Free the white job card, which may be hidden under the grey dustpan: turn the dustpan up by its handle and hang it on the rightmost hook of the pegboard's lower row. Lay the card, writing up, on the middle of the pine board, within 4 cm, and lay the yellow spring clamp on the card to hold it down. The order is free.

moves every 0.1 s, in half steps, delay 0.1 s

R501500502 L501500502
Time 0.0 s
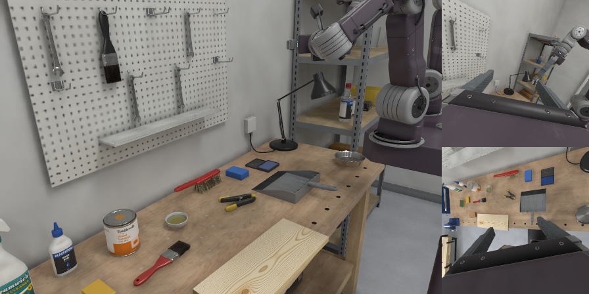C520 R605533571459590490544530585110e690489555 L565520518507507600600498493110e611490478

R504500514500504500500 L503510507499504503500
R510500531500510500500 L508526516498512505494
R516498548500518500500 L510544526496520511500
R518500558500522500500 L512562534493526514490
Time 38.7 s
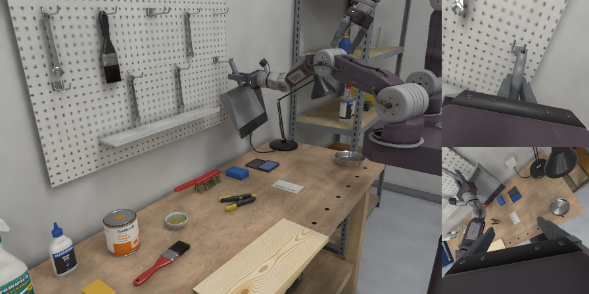C520 R623533609459591512581529551110e688489553 L509560639421496561561488578022e591539545

hold
hold
L501498497
hold
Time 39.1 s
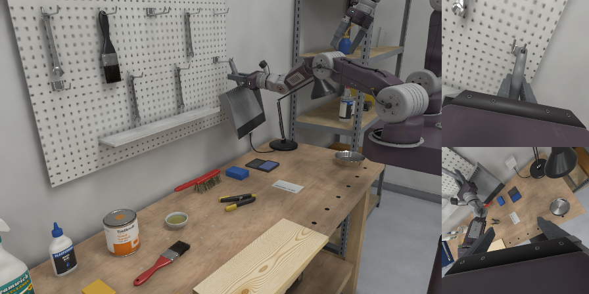C520 R623533609459591512581529551110e688489553 L509560639421494561561488578022e591540546

hold
L498498501502502499500
L495498504504504500500
L492498506505504502500
L490496507505502502500
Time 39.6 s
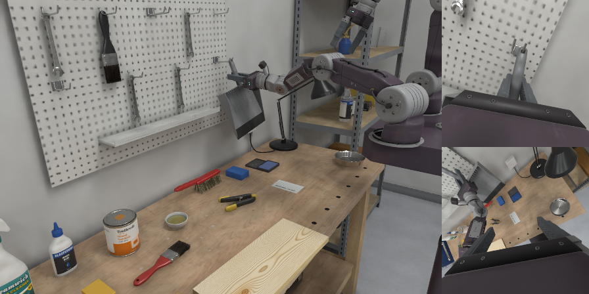C520 R623533609459591512581529551110e688489553 L508560640422492562562486577022e591542546

L490496507505502502500
L494496505506502504500
L495494504507502506500
L495494504508502507500
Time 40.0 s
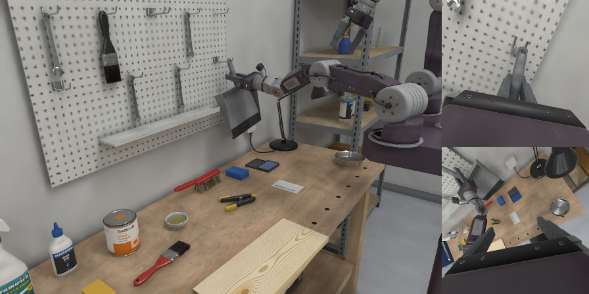C520 R623533609460591512581529551110e688489553 L506560642423487562564485576022e589548547

L495494503507502506500
L496496502507500506500
L498496501
L501496497503500501500
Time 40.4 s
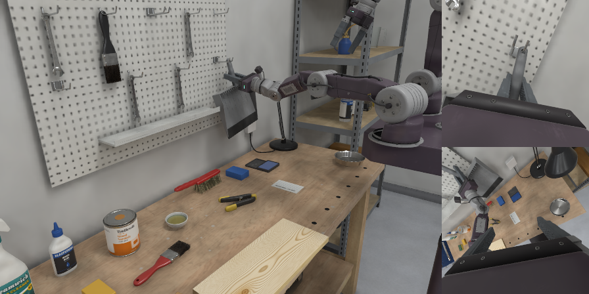C520 R623533609459591512581529551110e688489553 L505559643424481562565484574022e588557547

hold
L502496495
L503498496501500502500
hold
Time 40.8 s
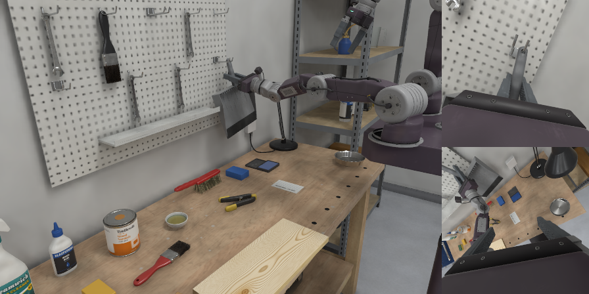C520 R623533609459591512581529551110e688489553 L504559644424480562565483574022e588560547

hold
hold
L502498495502500499526
hold
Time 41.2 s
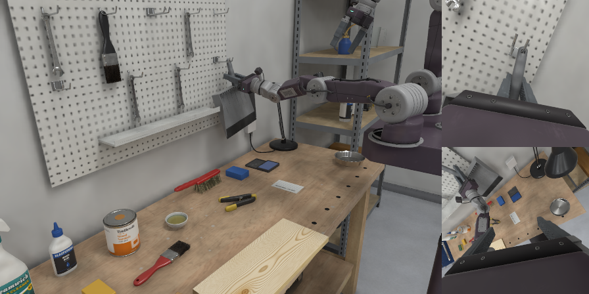C520 R623533609459591512581529551110e688489553 L504559644424479562565483574022e588561547

hold
hold
L501500497
hold
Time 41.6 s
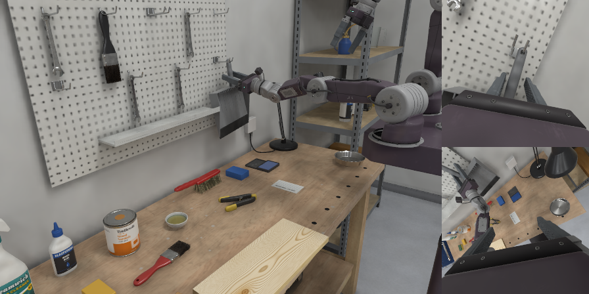C520 R623533609459591512581529551110e688489553 L505559643424479562565483574048e588561547

hold
hold
hold
hold
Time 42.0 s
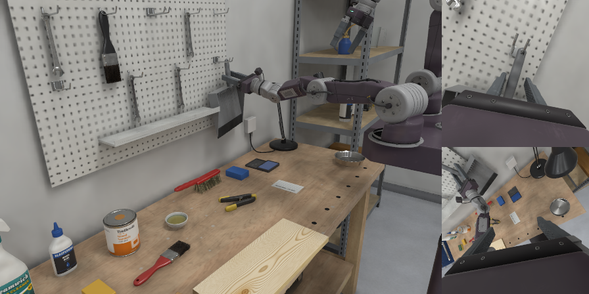C520 R623533609459591512581529551110e688489553 L504559644424479562565483574048e588562547

hold
hold
hold
hold
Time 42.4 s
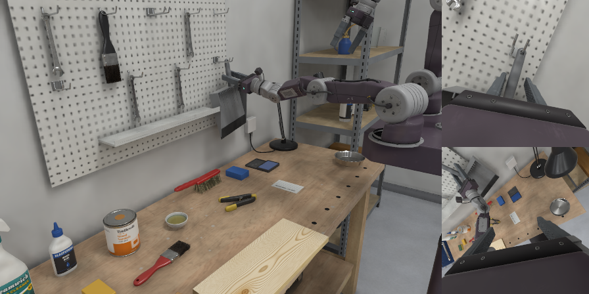C520 R623533609459591512581529551110e688489553 L505559644424479562565483574048e588562547

hold
hold
hold
hold
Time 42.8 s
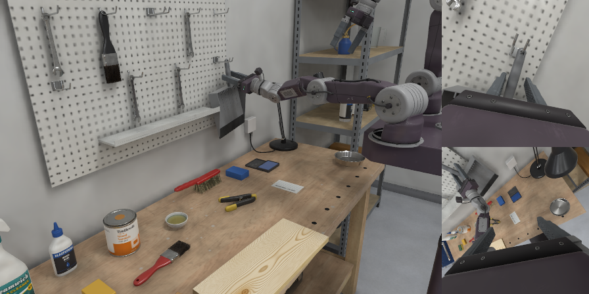C520 R623533609459591512581529551110e688489553 L505559644424479562565483574048e588562547

L507500492496500497503
L518502483492500493506
L534504469490500487500
L545506459485500483506
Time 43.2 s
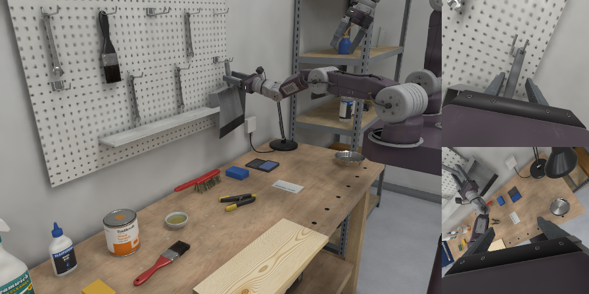C520 R623533609460591512581529551110e688489553 L507560642424483562565483575054e589553547

L551512454480500476500
L554520451478500473508
L556532450476500472500
L558544449475500470507
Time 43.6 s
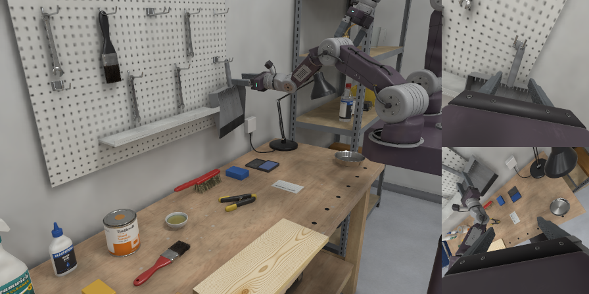C520 R623533609459591512581530551110e688489553 L518564633423504564562483576068e594528542

L558564449477500473500
L555582452479500479505
L550594455482500486500
L549598458486500489505
